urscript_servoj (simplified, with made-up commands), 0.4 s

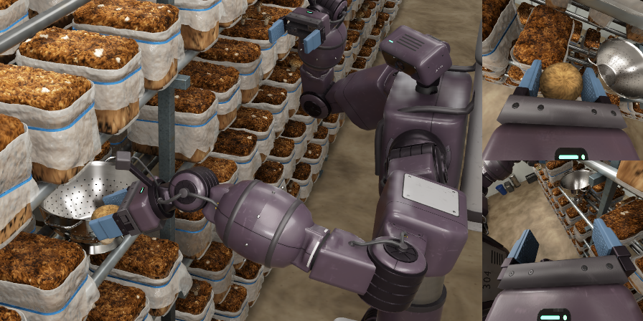R joints 54 33 6 139 -96 85 19, 415 -99 1382, 34 90 -26, 93 -36 -1, 94. L joints -17 90 32 102 73 -42 -155, 548 627 1279, 89 12 -45, 15 -99 4, 66. Torso joints 281. Camera -5 1686 2035, 25 -84 -48, -95 -30 4
right: servoj([0.9454, 0.5733, 0.0977, 2.4250, -1.6834, 1.4847, 0.3235])
right: rq_move(0)
left: servoj([-0.2910, 1.5663, 0.5622, 1.7820, 1.2741, -0.7320, -2.7076])
left: rq_move(76)
set_torso([0.281])

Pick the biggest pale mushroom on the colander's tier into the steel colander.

left: servoj([-0.1997, 1.5593, 0.4885, 1.9526, 1.0627, -0.7979, -2.1783])
left: rq_move(83)
